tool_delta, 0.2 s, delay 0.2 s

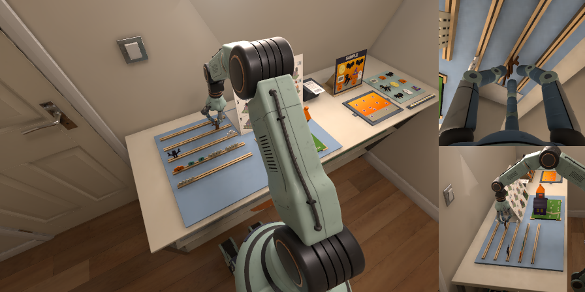R -14 618 592, 2 100 -4, -44 4 90, 20, tips 0 -18 146, 16 9 147, -15 9 147. Base. Camera 709, 0 82 57, 100 0 0

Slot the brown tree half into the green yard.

R500500506500500500484t500508500i492495500m508495500
